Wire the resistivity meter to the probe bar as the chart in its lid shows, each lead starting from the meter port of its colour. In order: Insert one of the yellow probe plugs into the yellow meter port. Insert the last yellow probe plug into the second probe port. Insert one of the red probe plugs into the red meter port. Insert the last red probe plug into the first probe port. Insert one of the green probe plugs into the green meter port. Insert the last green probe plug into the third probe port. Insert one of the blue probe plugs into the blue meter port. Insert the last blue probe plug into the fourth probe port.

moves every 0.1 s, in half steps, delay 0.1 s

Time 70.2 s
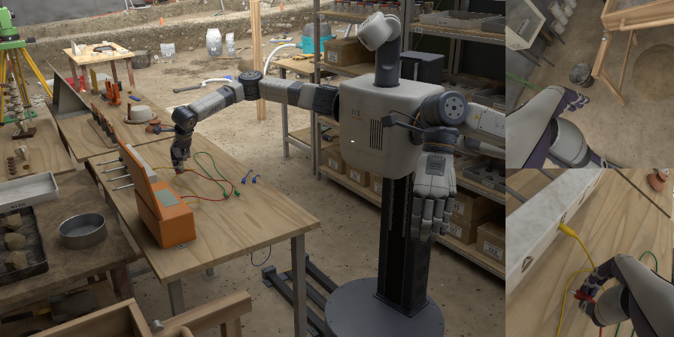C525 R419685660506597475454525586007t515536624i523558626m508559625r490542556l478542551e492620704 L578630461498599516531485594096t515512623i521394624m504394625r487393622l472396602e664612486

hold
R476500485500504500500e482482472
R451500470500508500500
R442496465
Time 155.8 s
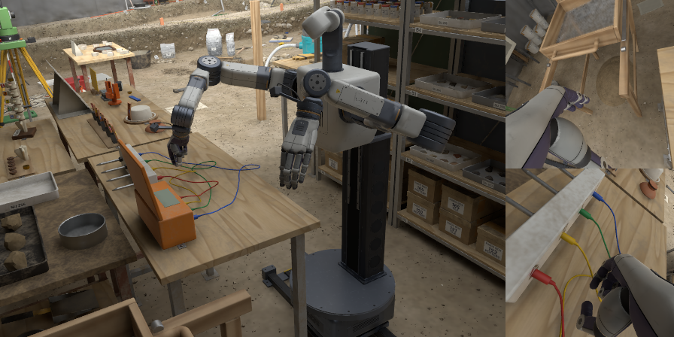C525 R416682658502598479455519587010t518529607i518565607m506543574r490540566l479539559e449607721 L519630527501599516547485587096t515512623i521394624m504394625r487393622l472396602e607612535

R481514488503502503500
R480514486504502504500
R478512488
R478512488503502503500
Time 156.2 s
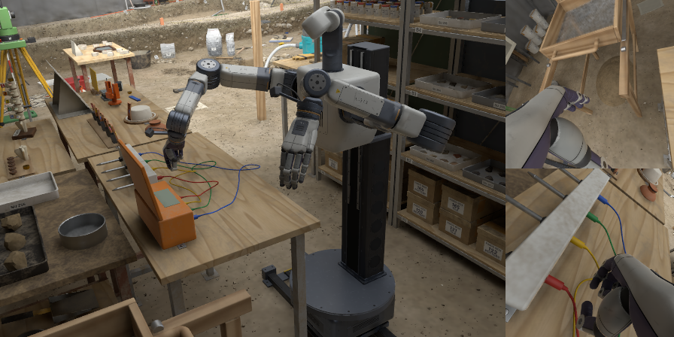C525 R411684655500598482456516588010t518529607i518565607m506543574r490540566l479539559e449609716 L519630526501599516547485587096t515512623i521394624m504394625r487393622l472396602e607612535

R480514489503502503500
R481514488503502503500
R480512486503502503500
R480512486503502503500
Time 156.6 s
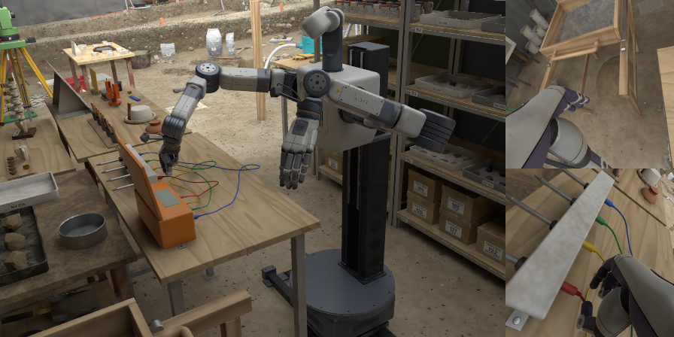C525 R407687653498599484457513589010t518529607i518565607m506543574r490540566l479539559e449612710 L519630527501599516547485587096t515512623i521394624m504394625r487393622l472396602e607612535

R481512488503500503500
R483510489503500503500
R486510492503502503500
R490508493
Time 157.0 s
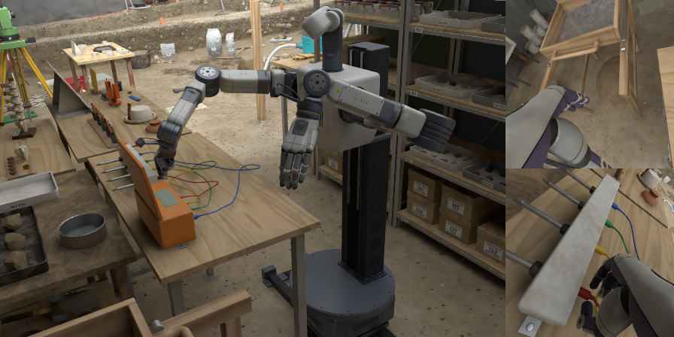C525 R403690651496599486458511590010t518529607i518565607m506543574r490540566l479539559e449614705 L519630527501599516547485587096t515512623i521394624m504394625r487393622l472396602e607612535

hold
R499500499
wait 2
Rt500505500i501495501
hold
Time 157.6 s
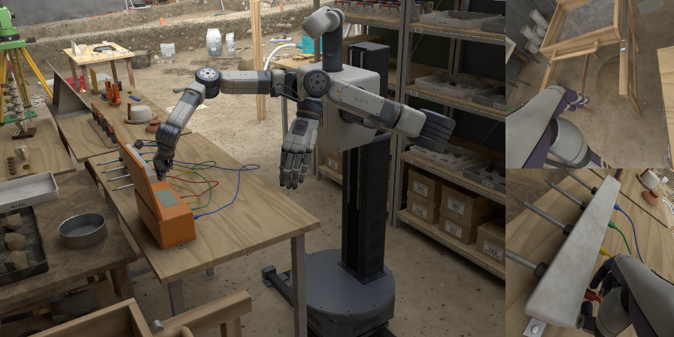C525 R402690650496599487458510590010t518529607i518565608m506543574r490540566l479539559e449615704 L519630527501599516547485587096t515512623i521394624m504394625r487393622l472396602e607612535

Ri501495500
Rt500499500i501494500
Rt500497499i500494499
Rt500503497i500496497
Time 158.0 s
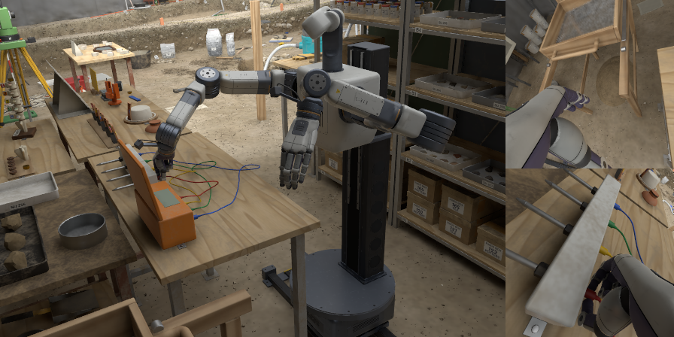C525 R402690650496599487458510590004t518532607i519558609m506543574r490540566l479539559e449614704 L519630526501599516547485587096t515512623i521394624m504394625r487393622l472396602e607612535

Rt501515492i502488491m500500498r500500498l500500498
Rt503524486i505481485m500500497r500500497l501500497
R497498497t503525485i503479483m500500497r500500497
R491498492499500501500t503525485i502477483m500500497r500500497l501501497
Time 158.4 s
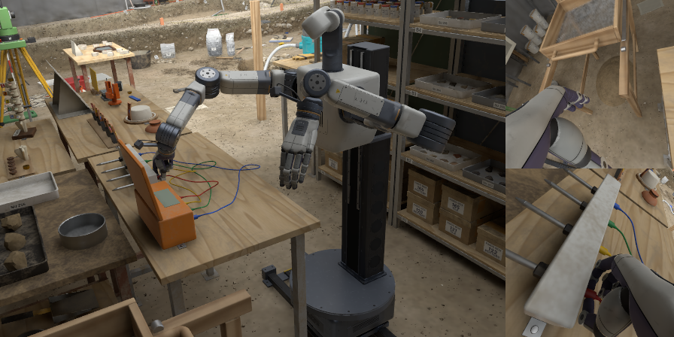C525 R402690650496599487458510590000t518535605i521556607m506543571r490540564l479539557e449615704 L519630527501599516547485587096t515512623i521394624m504394625r487393622l472396602e607612535

R490498490497500503500m500500497r500500497
R488498489m500500497r500500497l500500498
R487498488t506523485i506476482m500500497r500500497l500500498
R488498483
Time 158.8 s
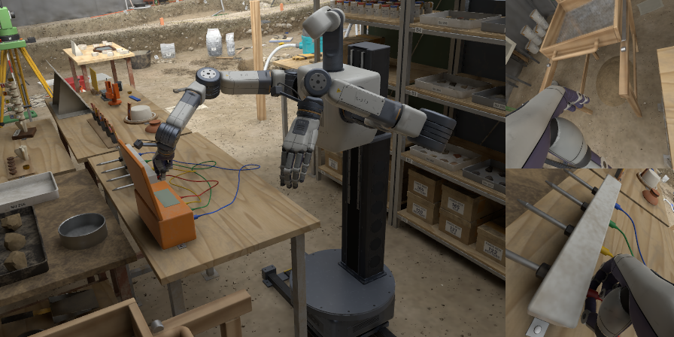C525 R401690649495599486458511590000t515536605i518557608m506543568r490540560l479540554e449615703 L520629527501599516547485587096t515512623i521394624m504394625r487393622l472396602e607612535

R488498481499498501500m500500497r500501497l500501498
R490498482
hold
R488500486i506474480m500501498r500501499l500501499
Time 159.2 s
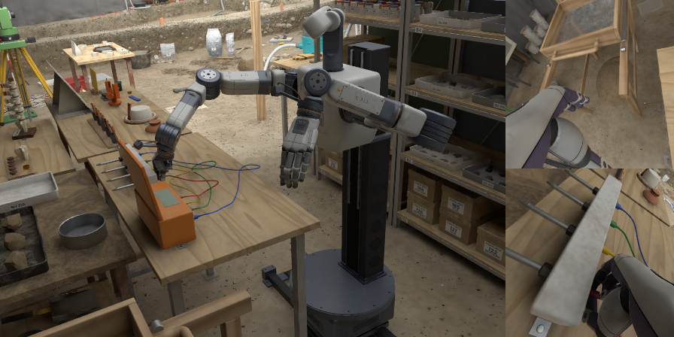C525 R401691648494599485458511590000t514538603i518558609m506543565r490541557l479541552e449616702 L520629527501599516547485587096t515512623i521394624m504394625r487393622l472396602e607612535

R493498493
R499494504504500498500t506518490i506475478m500501499r499501499
R499490510t506519491i506475477r499501499
R497490509
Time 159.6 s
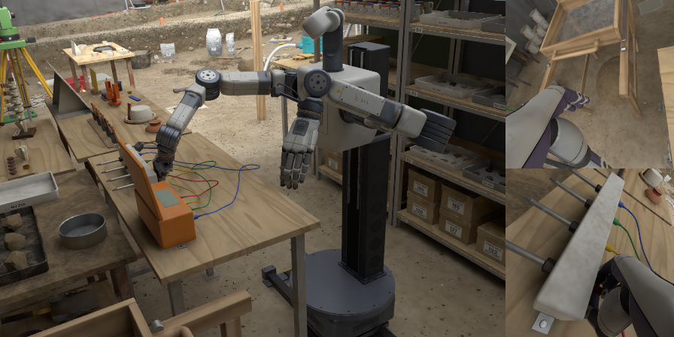C525 R402692648495599486458510590000t516543599i519553609m506545562r490542556l478542551e449616702 L519630526501599516547485587096t515512623i521394624m504394625r487393622l472396602e607612535

hold
R497490509500500500500t505520491i506476477
hold
hold
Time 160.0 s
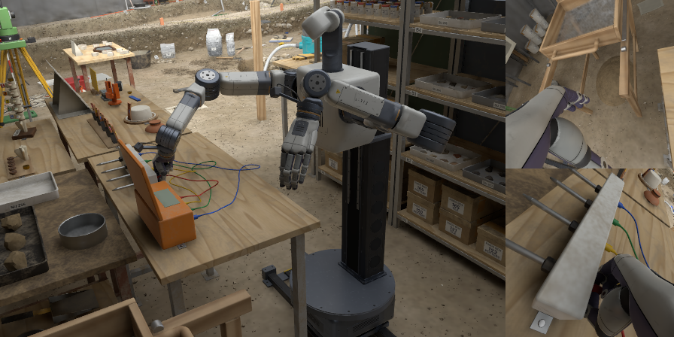C525 R402692648496599487457510590000t516544600i519551610m506545563r490542556l478542551e449616702 L519630526501599517547485587096t515512623i521394624m504394625r487393622l472396602e607612535

Rt505517493i505479479r500501500
Rt503505500i502491489m500500503r500499502l501499503
Rt502491506i499508496m500499506r500498505l501497505
Rt501487505i498513497m500499506r500498509l500498504
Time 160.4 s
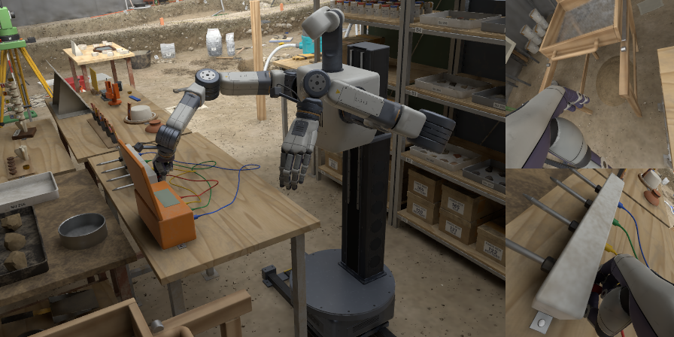C525 R402692648496599487457510590000t517542602i519554610m506545565r490541559l479540554e449616702 L519630526501599517547485587096t515512623i521394624m504394625r487393622l472396602e607612535

Rt501485505i498513497m500499506
Rt500489503i498509498m500500504l500500502
Rt500497501i499503500m500500505
Ri500499501r500500501
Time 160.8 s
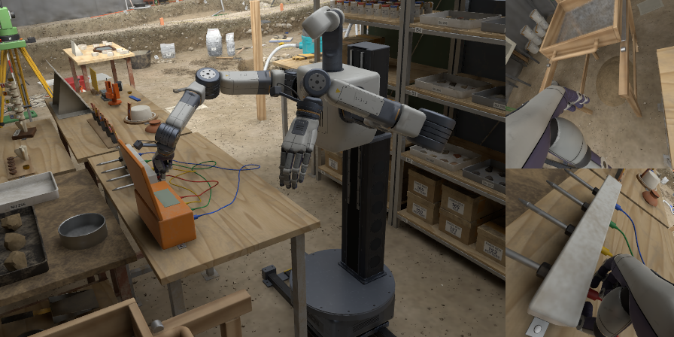C525 R402690649495599487458510590014t517527607i517568607m506544572r490540566l478539557e449615703 L519630527501599516547485587096t515512623i521394624m504394625r487393622l472396602e607612535

R500500500l501500502
R502498504
R503498506
Rl500500501
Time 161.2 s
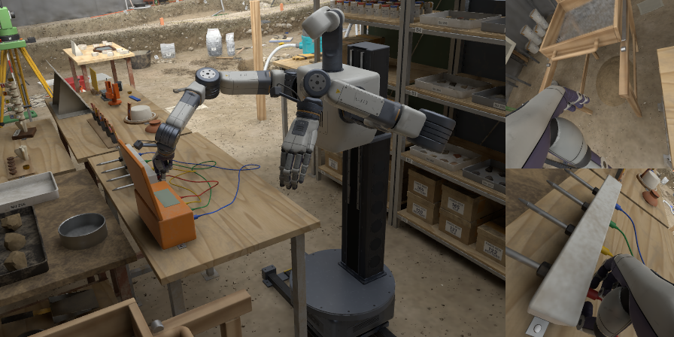C525 R402690650495599487458510590011t517528606i517566608m506544574r490540566l479539559e449615704 L519630527501599516547485587096t515512623i521394624m504394625r487393622l472396602e607612535

hold
R500498500
hold
hold
hold
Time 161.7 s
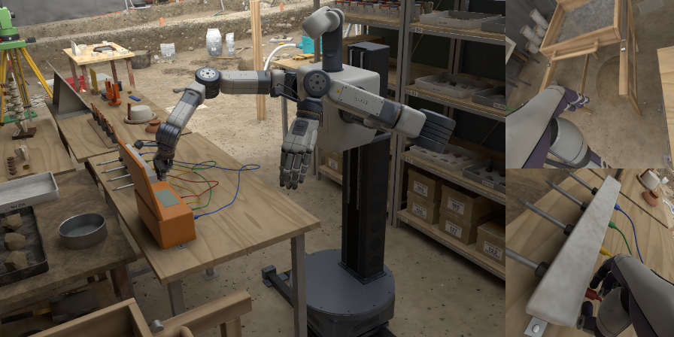C525 R402690650495599487458510590012t517528606i517566608m506544574r490540566l478539559e449615704 L519630527501599516547485587096t515512623i521394624m504394625r487393622l472396602e607612535

Rt500498500i500501500
hold
R500496500i500501500
R501490501
R509480505
R517466508
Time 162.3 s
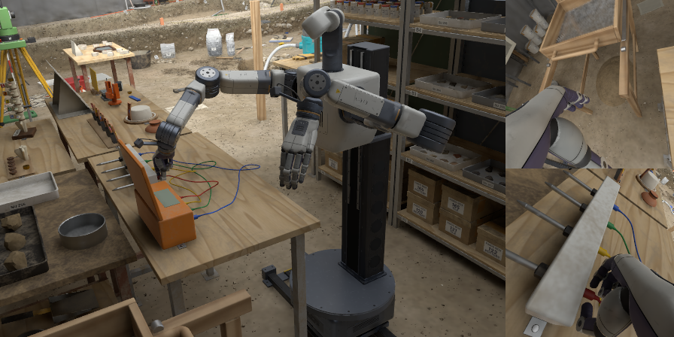C525 R403688650495599487458510590013t517527606i517567608m506544574r490540566l478539559e449613705 L519630526501599516547485587096t515512623i521394624m504394625r487393622l472396602e607612535

R529454516e502464527
R542442523e505452538
R553436531
R562432534
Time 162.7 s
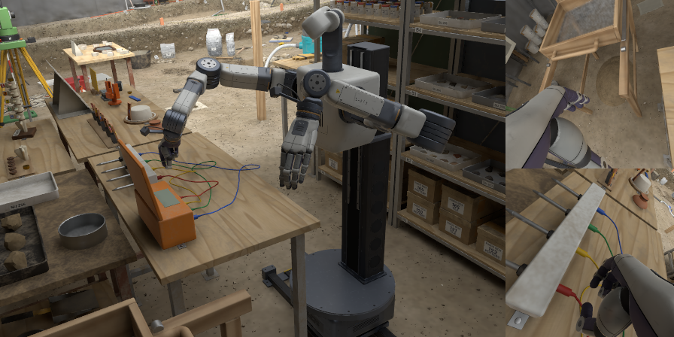C525 R411676655495599486458510590013t517527606i517567608m506544574r490540566l478539559e450604714 L519630526501599516547485587096t515512623i521394624m504394625r487393622l472396602e607612535

R565430536
R568430536
R568432536
R562438534e522452540
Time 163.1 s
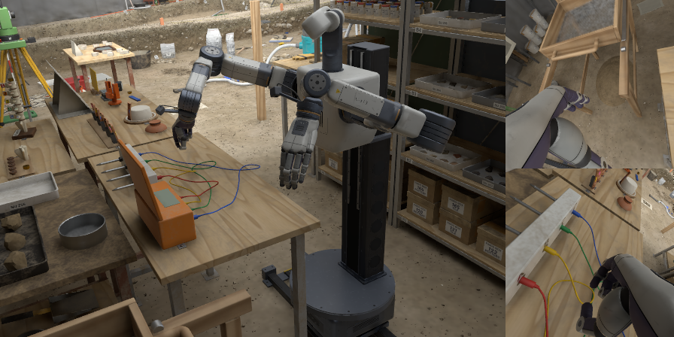C525 R426661663495599486457510590013t517527606i517567608m506544574r490540566l478539559e453596725 L519630527501599516547485587096t515512623i521394624m504394625r487393622l472396602e607612535

R550448528e525448529
R539460520
R524476512
R509490505
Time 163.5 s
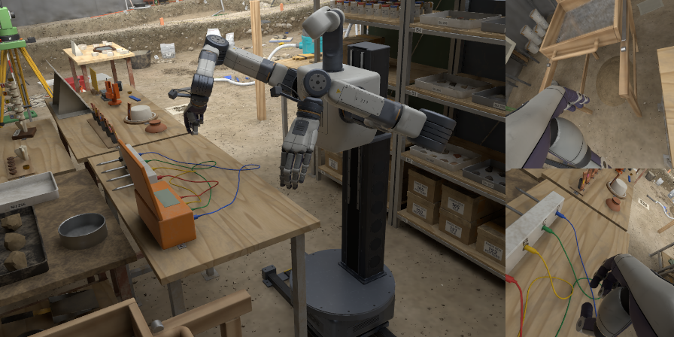C525 R435652667495599486457510590013t517527606i517567608m506544574r490540566l478539559e457588731 L519630527501599516547485587096t515512623i521394624m504394625r487393622l472396602e607612535

hold
hold
R500500500
hold
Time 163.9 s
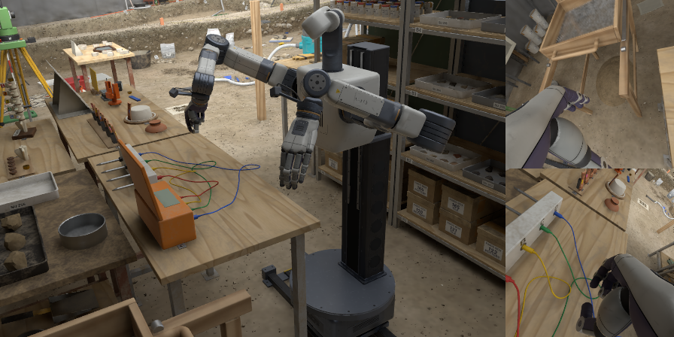C525 R435652667495599487458510590013t517527606i517567608m506544574r490540566l478539559e457588731 L519630526501599516547485587096t515512623i521394624m504394625r487393622l472396602e607612535

hold
R500500500
hold
hold
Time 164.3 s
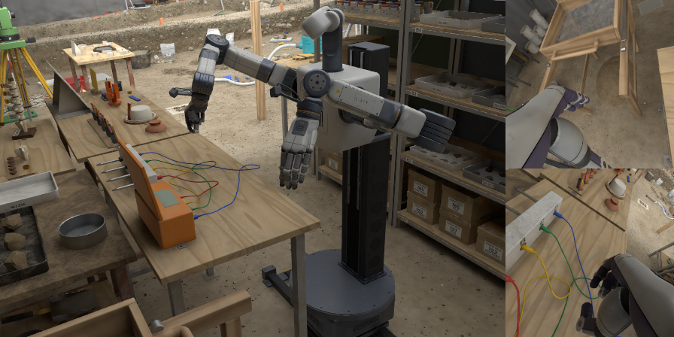C525 R435652668495599487458510590013t517527606i517567608m506544574r490540566l478539559e457588731 L519630527501599516547485587096t515512623i521394624m504394625r487393622l472396602e607612535

hold
hold
hold
hold
